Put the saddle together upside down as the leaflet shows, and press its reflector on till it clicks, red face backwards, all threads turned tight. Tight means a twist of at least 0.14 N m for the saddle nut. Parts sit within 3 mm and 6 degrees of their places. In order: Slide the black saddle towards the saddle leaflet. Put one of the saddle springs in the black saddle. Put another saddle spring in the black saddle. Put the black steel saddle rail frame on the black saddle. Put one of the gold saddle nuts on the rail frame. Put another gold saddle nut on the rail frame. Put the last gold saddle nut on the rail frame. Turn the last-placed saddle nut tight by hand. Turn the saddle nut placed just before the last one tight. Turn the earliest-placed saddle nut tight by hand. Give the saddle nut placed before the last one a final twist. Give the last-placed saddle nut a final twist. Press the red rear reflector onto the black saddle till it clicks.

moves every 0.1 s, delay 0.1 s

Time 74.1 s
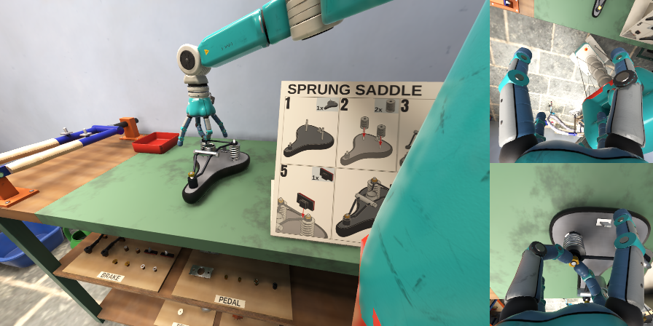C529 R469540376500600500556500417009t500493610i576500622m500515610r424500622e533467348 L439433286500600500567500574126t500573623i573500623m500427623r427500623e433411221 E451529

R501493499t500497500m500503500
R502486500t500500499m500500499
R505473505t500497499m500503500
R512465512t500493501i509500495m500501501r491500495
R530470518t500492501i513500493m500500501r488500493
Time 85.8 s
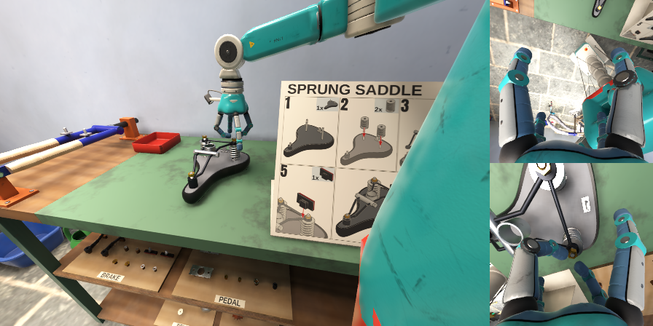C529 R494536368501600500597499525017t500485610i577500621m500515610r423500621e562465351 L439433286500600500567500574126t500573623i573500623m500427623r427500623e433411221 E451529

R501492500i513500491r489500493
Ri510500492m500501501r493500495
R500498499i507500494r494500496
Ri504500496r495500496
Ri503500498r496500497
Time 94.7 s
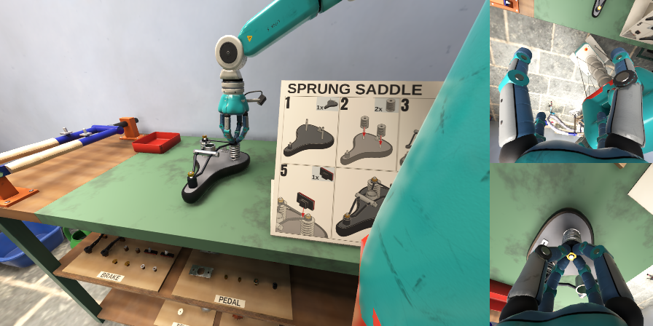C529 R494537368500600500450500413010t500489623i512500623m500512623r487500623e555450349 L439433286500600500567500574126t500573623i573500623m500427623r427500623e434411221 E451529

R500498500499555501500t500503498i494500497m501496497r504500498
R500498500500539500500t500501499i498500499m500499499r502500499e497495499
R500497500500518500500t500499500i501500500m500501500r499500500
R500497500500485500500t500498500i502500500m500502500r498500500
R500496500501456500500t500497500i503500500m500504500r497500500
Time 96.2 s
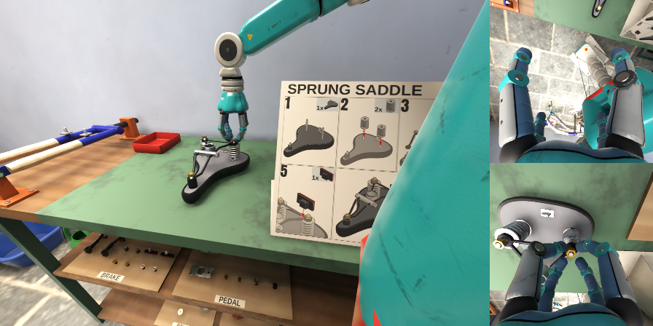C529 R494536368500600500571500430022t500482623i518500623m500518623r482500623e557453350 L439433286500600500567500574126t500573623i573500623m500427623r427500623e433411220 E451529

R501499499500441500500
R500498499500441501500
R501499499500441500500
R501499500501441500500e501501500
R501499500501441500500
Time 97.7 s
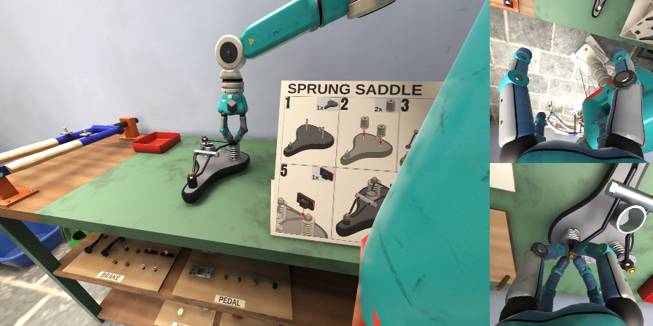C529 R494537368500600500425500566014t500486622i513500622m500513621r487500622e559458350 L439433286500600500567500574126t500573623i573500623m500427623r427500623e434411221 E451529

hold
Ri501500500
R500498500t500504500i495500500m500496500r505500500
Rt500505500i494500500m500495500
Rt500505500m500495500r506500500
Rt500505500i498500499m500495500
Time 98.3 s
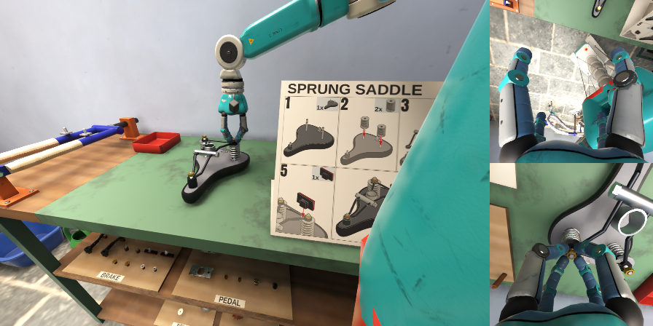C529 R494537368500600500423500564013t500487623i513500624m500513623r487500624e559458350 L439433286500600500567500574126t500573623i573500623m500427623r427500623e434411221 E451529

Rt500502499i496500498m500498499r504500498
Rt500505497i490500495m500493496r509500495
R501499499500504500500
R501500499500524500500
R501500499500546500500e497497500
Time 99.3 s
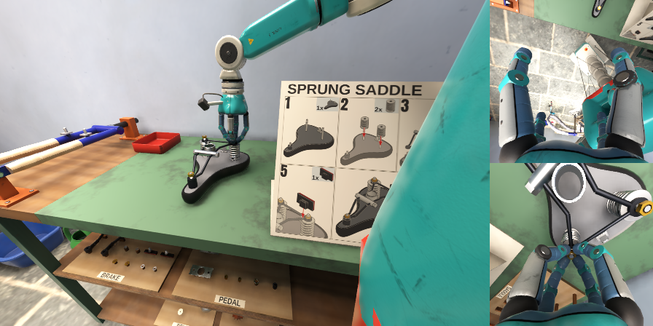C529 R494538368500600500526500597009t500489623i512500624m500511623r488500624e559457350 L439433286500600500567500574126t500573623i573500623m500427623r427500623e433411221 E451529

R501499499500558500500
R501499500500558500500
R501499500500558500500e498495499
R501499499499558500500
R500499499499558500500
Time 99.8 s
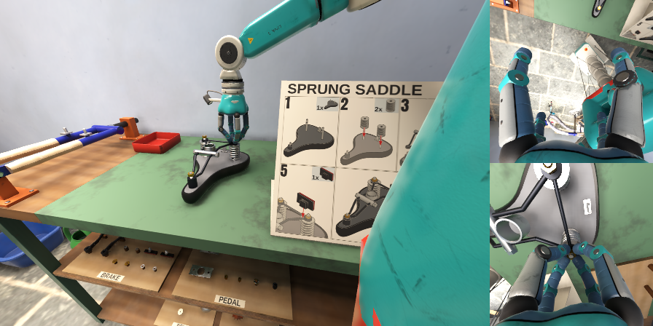C529 R494537368500600500598500522009t500489623i512500624m500511623r488500624e558454350 L439433286500600500567500574126t500573623i573500623m500427623r427500623e434411221 E451529

R501499500500558500500
R501499499500558500500
R501499499500559500500e496496500
R500499500499559500500
R500499500499558500500
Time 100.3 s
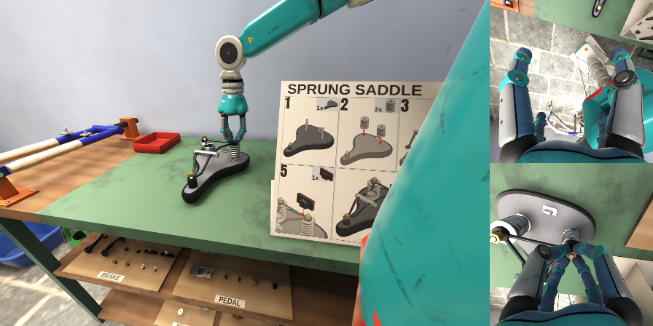C529 R494538368500600500563500423009t500488623i512500624m500511623r488500623e557453350 L439433286500600500567500574126t500573623i573500623m500427623r427500623e434412221 E451529

R501499499500558500500
R501499499500558500500
R501499500500558500500e496495499
R500498499499558500500
R500498499499559500500
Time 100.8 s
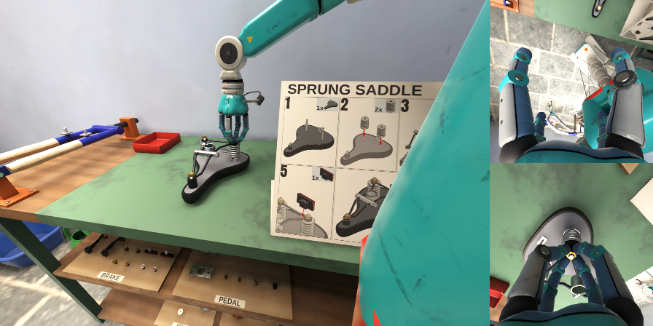C529 R494538368500600501460500408009t500489623i512500624m500511623r488500624e556451350 L439433286500600500567500574126t500573623i573500623m500427623r427500623e433411221 E451529

R501499500500559500500
R501498499500555500500t500504498i493500497m500496498r506500497
R500498499500539500500t500501499i498500499m500498499r502500499e496495499
R500498500499517500500t500499500i501500500m500501500r499500500
R501498500500484500500t500498500i502500500m500502500r498500500
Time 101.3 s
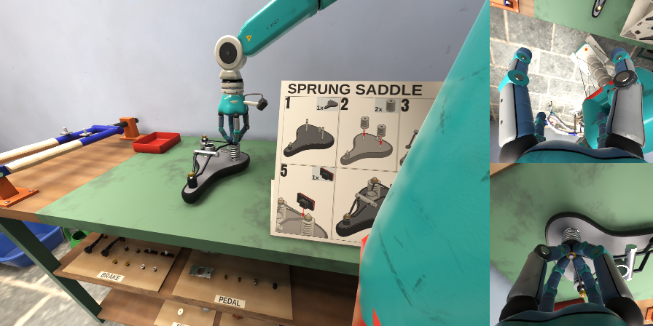C529 R494538368500600500403500474010t500488623i513500624m500512623r487500624e555449349 L439433286500600500567500574126t500573623i573500623m500427623r427500623e434411221 E451529

R501497499500456500500t500497500i503500500m500503500r497500500
R501496499500444500500t500496500i504500500m500504500r496500500
R501496500501441500500t500496500i505500500m500505500r496500500
R501497500501440500500i503500499m500503500
R500498499500440500500m500502500e501501500
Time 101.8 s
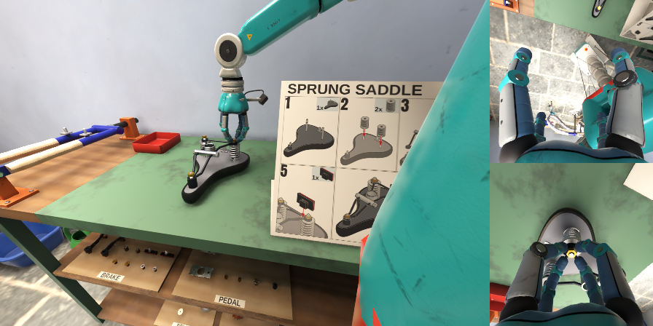C529 R494537368500600500457500410020t500483623i517500624m500517623r483500624e556451349 L439433286500600500567500574126t500573623i573500623m500427623r427500623e434411221 E451529

R500498499500441500500
R500498499501441500500
R501498500501441501500
R501499499500441500500
R501499499500441500500e501501500
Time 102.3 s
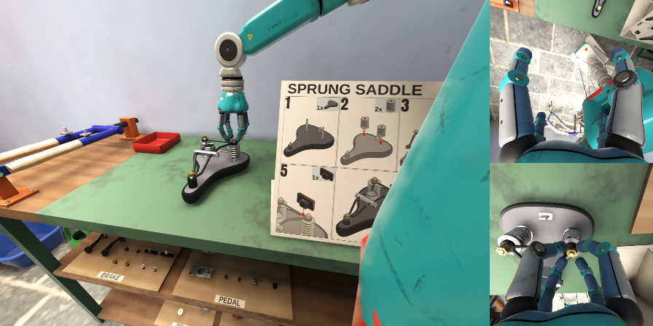C529 R494536368500600500563501422022t500482623i518500623m500518623r482500624e557453350 L439433286500600500567500574126t500573623i573500623m500427623r427500623e434411221 E451529

R500499499500440500500
R500498500501440500500
R501499500501441500500
R501498499500441500500
R501499499500441500500e502501500
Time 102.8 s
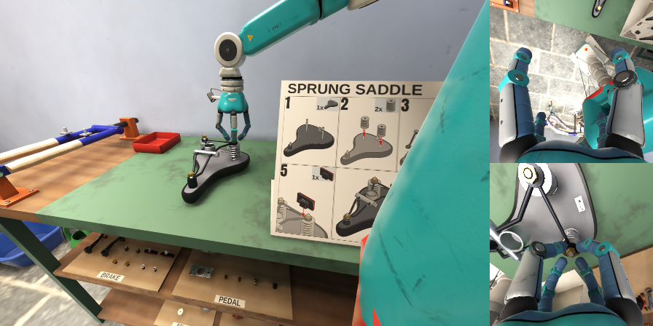C529 R494536368500600501597500523022t500482623i518500623m500518623r482500624e558454350 L439433286500600500567500574126t500573623i573500623m500427623r427500623e434411221 E451529

R501499500500441501500
R501498500500441500500
R501499500501441500500
R500500499500440500500t500501500i499500500r502500499
R501501499500440500500t500504498i494500498m500495498r507500497e499500500
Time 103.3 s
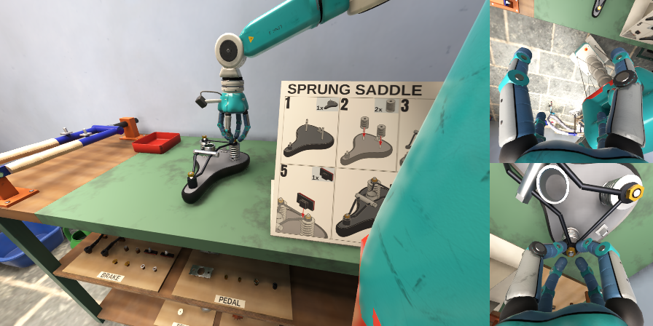C529 R494537368500600501522500598022t500482623i518500623m500518623r482500624e559456350 L439433286500600500567500574126t500573623i573500623m500427623r427500623e434411221 E451529

R501501499500441500500t500502500i498500500m500498500r502500500
R500500499501441500500t500503498i496500498m500496498r505500498
R500500499501445500500t500503499i495500498m500495498r505500498
R501500499500465500500t500499501i501500501m500501501r498500501
hold
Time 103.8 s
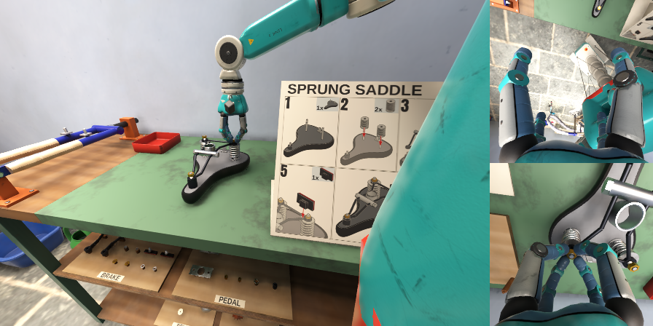C529 R494538368500600501426500568013t500487622i513500621m500513621r487500622e559457350 L439433286500600500567500574126t500573623i573500623m500427623r427500623e433411221 E451529

Ri503500502m500503502r496500502
Rr498500501
Rt500504500i497500500m500496500r504500500
Rt500505500i495500500m500495500r506500500
Rt500506500m500494500
Rt500505500i495500500m500494500
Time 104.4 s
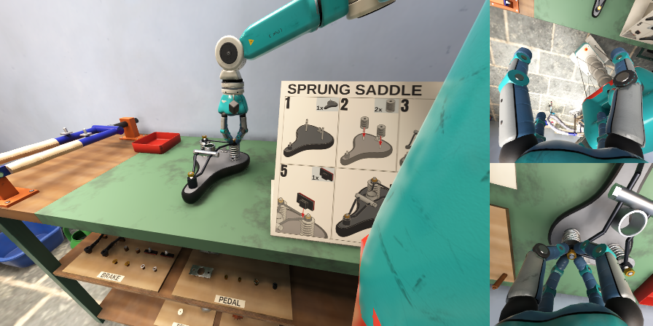C529 R494538368500600500424500564013t500487623i513500623m500514623r486500624e559458350 L439433286500600500567500574126t500573623i573500623m500427623r427500623e434411221 E451529

Rt500502499i497500499m500497499r505500498
Rt500505497i492500496m500492495r510500495
R500500500500504500500
R500499500500524500500
R500499500500546500500
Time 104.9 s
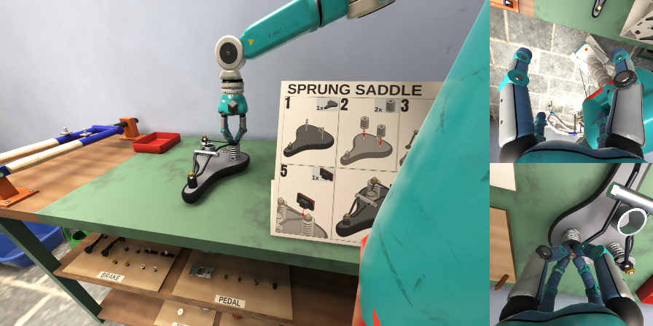C529 R494538368500600500428500570009t500489623i512500623m500512623r488500624e559458350 L439433286500600500567500574126t500573623i573500623m500427623r427500623e433411221 E451529

R500499500500556500500e496497500
R500499500499558500500r508500496
R500499500499558500500
R500499500500558500500
R501498500500558500500e497497500
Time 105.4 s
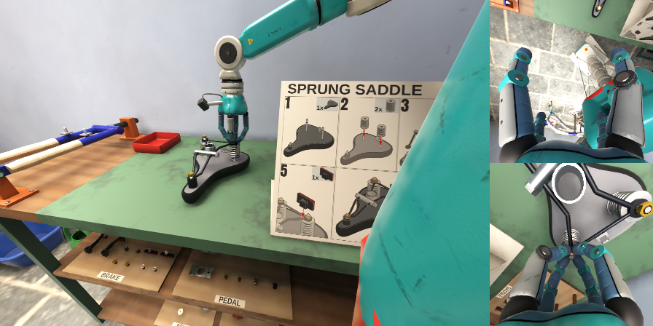C529 R494538368500600500525500597009t500489623i512500623m500512623r487500624e558457350 L439433286500600500567500574126t500573623i573500623m500427623r427500623e434411221 E451529

R501498500500558500500
R501499500500559500500
R501499500500559500500
R501499500500558500500e498494499
R501499499500558500500
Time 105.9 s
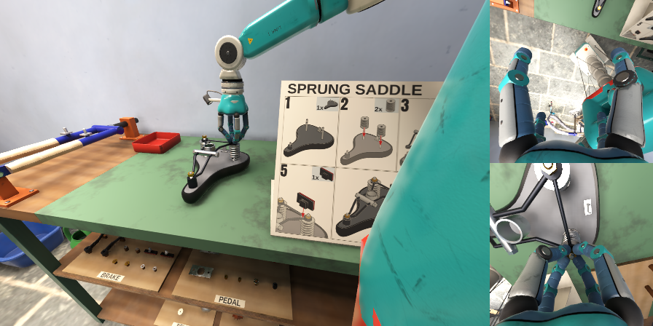C529 R494538368500600500598500521009t500489623i512500623m500512623r488500624e558455350 L439433286500600500567500574126t500573623i573500623m500427623r427500623e434411221 E451529

R501498499500558500500
R501498499499558500500
R501498499499558500500
R500499500500558499500t500505497m500495498
R500499500500559499500e496494499
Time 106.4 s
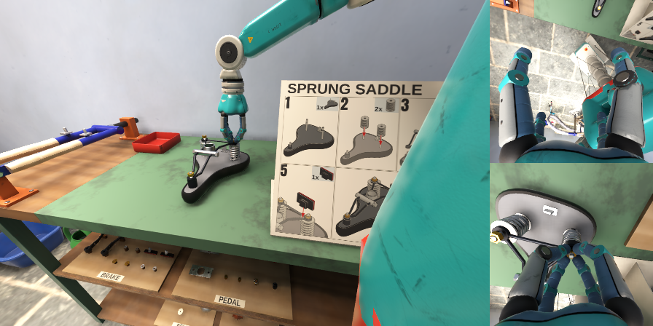C529 R494537368500600500564500423009t500489624i512500624m500511623r488500624e557453350 L439433286500600500567500574126t500573623i573500623m500427623r427500623e434411221 E451529

R500499499500559500500
R500499499500558500500
R500498499500558500500
R500498499500558500500
R500498499499558500500e496495499
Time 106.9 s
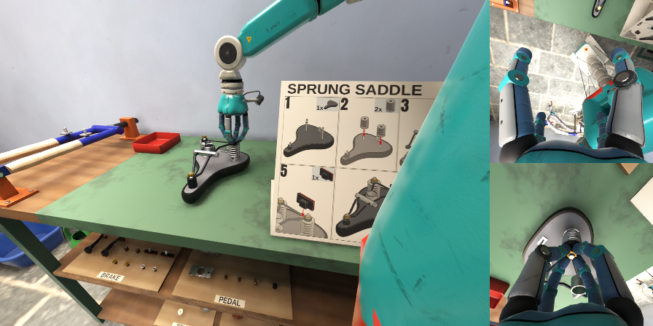C529 R494538368500600500460500408010t500489623i512500624m500512623r488500623e556452350 L439433286500600500567500574126t500573623i573500623m500427623r427500623e434411221 E451529

R500498499499558500500
R500499499500555500500t500504498i494500497m500496498r506500497
R500498499500540500500t500501499i498500499m500499499r502500499
R500498500500518500500t500499500i501500500m500501500r499500500
R500498500500484500500t500498500i502500500m500502500r498500500
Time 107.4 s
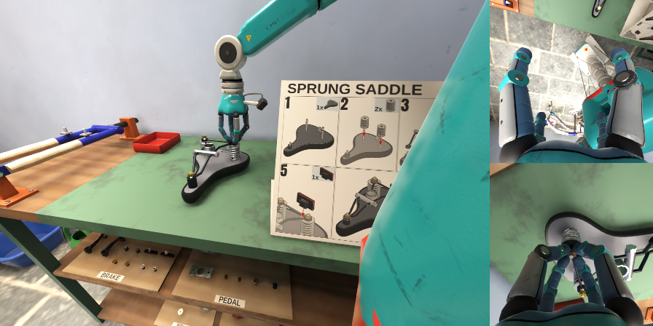C529 R494537368500600500403500474011t500488623i513500624m500512623r487500624e554449349 L439433286500600500567500574126t500573623i573500623m500427623r427500623e434411221 E451529

R500497499500456500500t500497500i503500500m500504500r497500500
R501496500501443500500t500496499i504500499m500505500r496500499
R501496500501441500500t500496499r496500499e502500500
R501497499500441500500t500497500e501500500
R500497499500441500500m500502500r498500500
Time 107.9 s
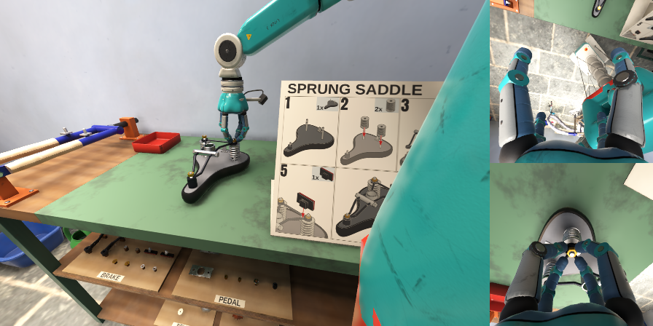C529 R494537368500600500457500410021t500483623i517500623m500517623r483500623e555451349 L439433286500600500567500574126t500573623i573500623m500427623r427500623e434411221 E451529

R501498500500441500500
R501499500500440501500
R501499499501440501500
R501498499501441500500e501500500
R501498499500441500500
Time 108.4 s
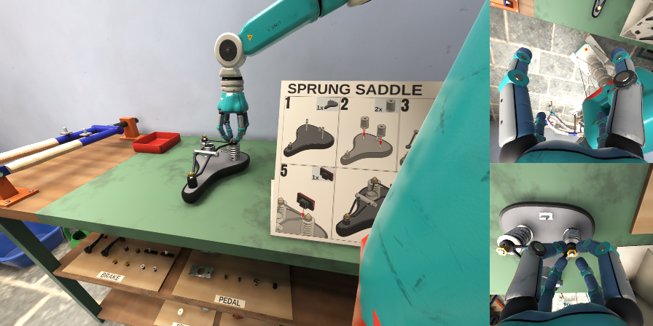C529 R494536368500600500563500422023t500482623i518500623m500518623r482500623e557453350 L439433286500600500567500574126t500573623i573500623m500427623r427500623e434411221 E451529

R500499499500441500500
R501499500501441500500
R501499500501440501500
R501499499500441500500
R501498499500441500500e501501500
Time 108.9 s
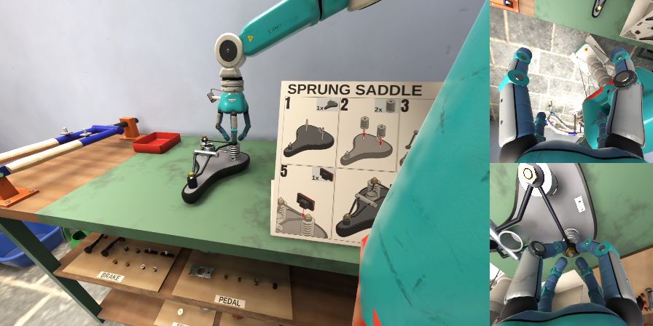C529 R494537368500600500597500523023t500482623i518500623m500518623r482500623e558455350 L439433286500600500567500574126t500573623i573500623m500427623r427500623e433411221 E451529

R500498499500440500500
R500499499500441500500
R501500500500441500500
R501500500500441501500t500502500i498500500m500498500r502500500e501501500
R500500500500441501500t500504498i495500498m500495498r505500498
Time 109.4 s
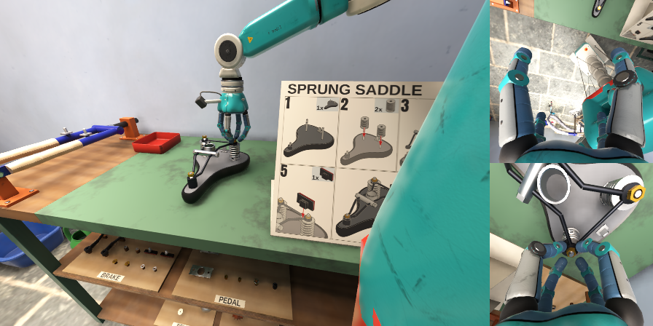C529 R494537368500600500522500598023t500482623i518500623m500518623r482500623e558456350 L439433286500600500567500574126t500573623i573500623m500427623r427500623e434411221 E451529

R500500499501440500500t500502500i498500500m500498500r502500500
R501501499501440500500t500503499i496500499m500496499r504500499
R501501499500445500500t500498501i502500501m500502501r498500501
R501500500500466500500t500499501i501500501m500501501r499500501
R500499500500488500500
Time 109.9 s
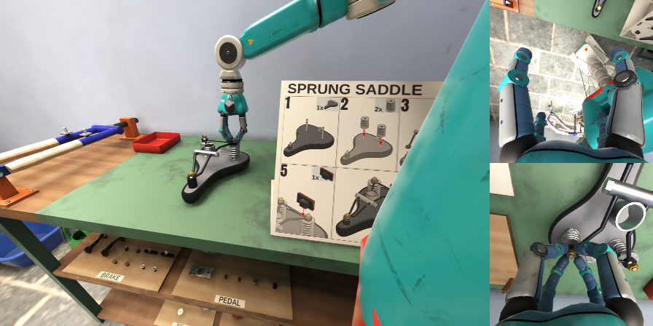C529 R494538368500600500426500568017t500484623i515500622m500515622r485500622e559458350 L439433286500600500567500574126t500573623i573500623m500427623r427500623e434411221 E451529

hold
hold
R501499499t500505500i496500500m500496500r504500500
Rt500506500i495500500m500495500r505500500
Rt500506500i495500500m500495500r506500500
Rt500504500i497500500m500494500r502500500
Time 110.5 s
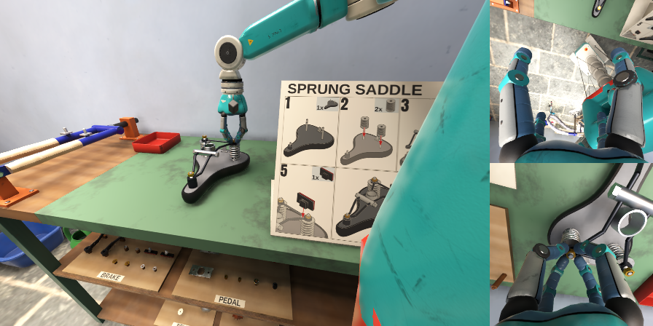C529 R494537368500600500424500564014t500487624i513500623m500514623r486500624e559458350 L439433286500600500567500574126t500573623i573500623m500427623r427500623e434411221 E451529

Rt500501499i500500499m500494500r501500499
Rt500505497i495500497m500495497r507500496
R501500500500504500500t500507496i491500496m500493495r510500495
R501500499500524500500r509500496e498497500
R501499499500546500500i492500497
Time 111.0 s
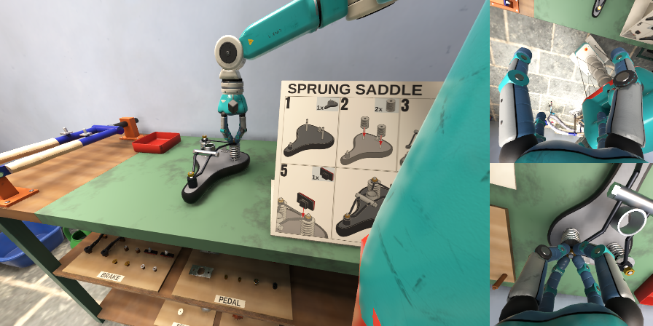C529 R494537368500600500425500566009t500488624i512500623m500511623r488500623e559458350 L439433286500600500567500574126t500573623i573500623m500427623r427500623e434411221 E451529

R501499499500556500500
R501499499500558500500
R501499500500558500500e499495499
R501498499499558500500
R501499499499559500500
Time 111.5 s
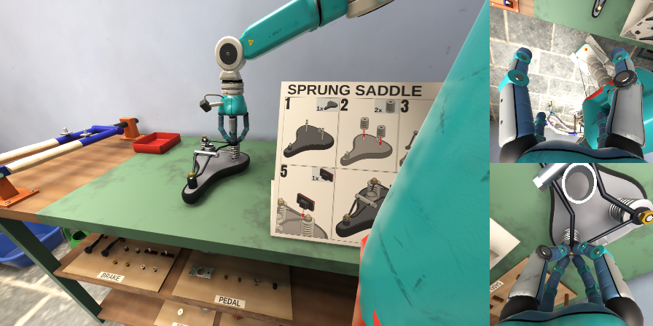C529 R494538368500600500514500599009t500489624i512500623m500511623r488500623e558456350 L439433286500600500567500574126t500573623i573500623m500427623r427500623e433411220 E451529

R500499499500559500500
R500499500500558500500
R500499500500558500500e497497500
R501499499500558500500
R500499499500558500500
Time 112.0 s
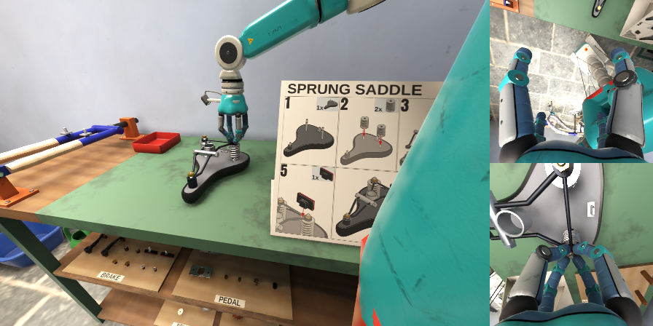C529 R494538368500600500595500532009t500489623i512500624m500512623r488500624e558455350 L439433286500600500567500574126t500573623i573500623m500427623r427500623e433411221 E451529

R500498499499558500500
R500498499499558500500e497495499
R500498499500559500500
R500499500500558500500
R500499500500558500500
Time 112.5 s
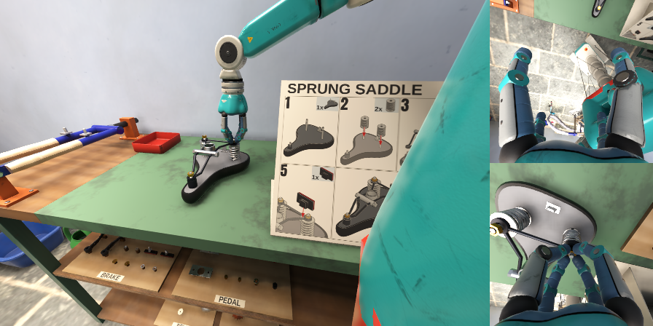C529 R494537368500600500571500430009t500489624i512500624m500511623r488500623e557453350 L439433286500600500567500574126t500573623i573500623m500427623r427500623e434411221 E451529

R500499500500558500500
R500499500499558500500e497494499
R500499499499559500500i491500495r507500497
R500498499500559499500
R500498500500558499500
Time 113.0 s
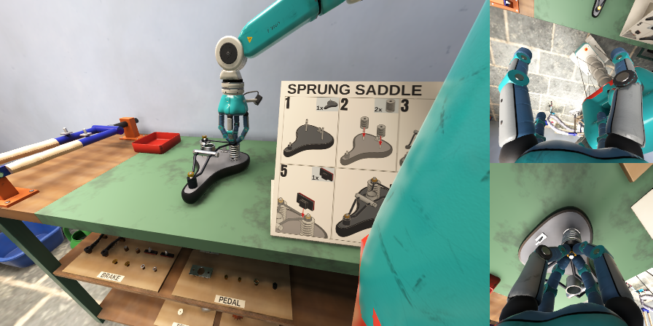C529 R494538368499600500470500405009t500489624i512500624m500511623r488500623e556451350 L439433286500600500567500574126t500573623i573500623m500427623r427500623e434411221 E451529

R500499500500558500500
R500498500500555500500t500504498i493500497m501495498r505500498
R500498500500540500500t500502499i498500499m500499499r502500499
R500498500500518500500t500499500i501500500m500501500r499500500
R500497500500485501500t500498500i502500500m500502500r498500500e499499500
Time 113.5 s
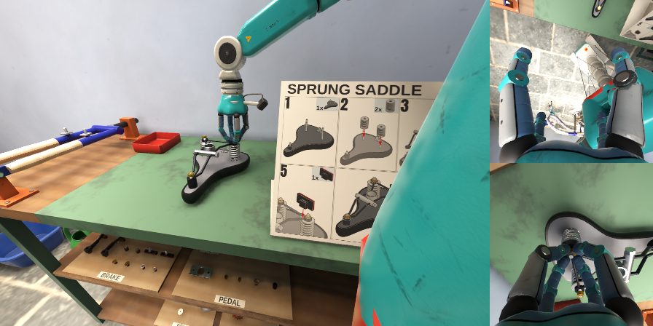C529 R494538368500600500404500472010t500488624i512500624m500511623r488500624e555450349 L439433286500600500567500574126t500573623i573500623m500427623r427500623e433411221 E451529

R501497499500458501500t500497500i503500500m500504500r497500500
R501496499500446500500t500496500i504500500m500505500r495500500
R501497499501443500500t500495499i504500499
R501497500501443500500t500497499m500503500
R501498499500443500500e501501500
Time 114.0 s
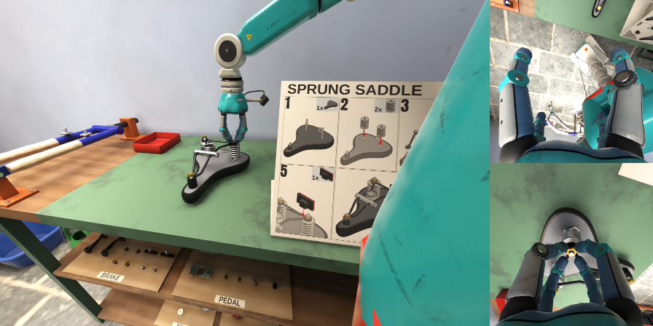C529 R494537368499600500444500417020t500483624i517500623m500516623r483500624e556451349 L439433286500600500567500574126t500573623i573500623m500427623r427500623e434411221 E451529

R501498499500443500500r500500499
R500498499501443500500
R501499500501443500500
R501499500500444500500i499500500
R501498499500444500500
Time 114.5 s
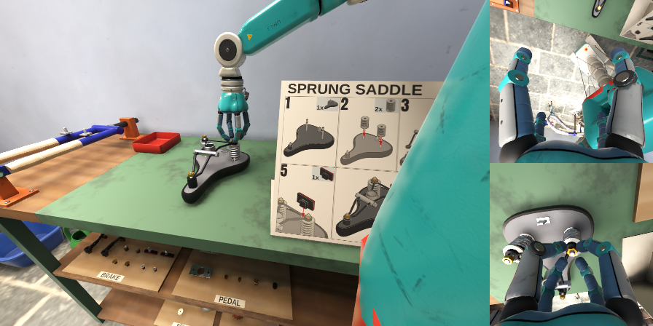C529 R494536368500600500547500412022t500482623i518500623m500517623r482500623e557453350 L439433286500600500567500574126t500573623i573500623m500427623r427500623e434411221 E451529

R501499499501443500500e501500500
R501499499501443501500
R500498499500443501500
R501498500500443500500
R501499500500443500500
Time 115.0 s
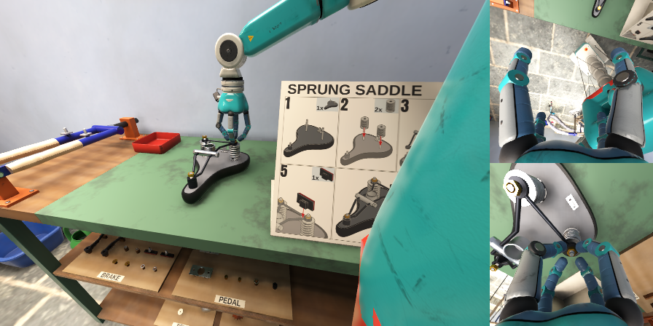C529 R494536368499600500600501499022t500482623i518500623m500517623r482500623e558454350 L439433286500600500567500574126t500573623i573500623m500427623r427500623e434411221 E451529

R500499499500444500500
R500499499501444500500e500500500
R501499500501443500500
R501500500500443500500t500501500
R501501499500443500500t500504498i495500498m500495498r505500498
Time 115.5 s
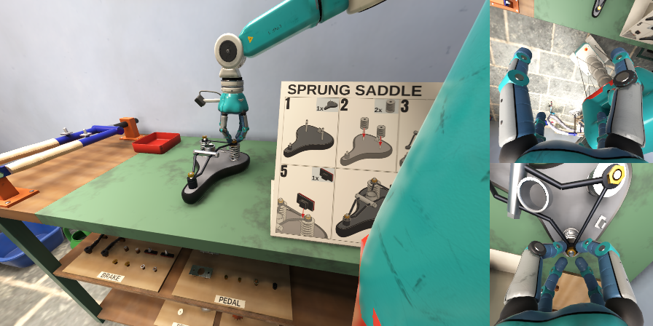C529 R494537368500600500549500587022t500482623i518500623m500517623r482500623e558456350 L439433286500600500567500574126t500573623i573500623m500427623r427500623e433411221 E451529

R500500499500443501500t500502500i498500500m500499500r502500500
R501500499500443501500t500502499i496500499m500496499r504500499e500500500
R501500500501447500500t500503499i496500498m500496498r504500498
R500499500501467500500t500501500i499500500m500499500r501500500
Rt500502500i497500499m500497499r504500499
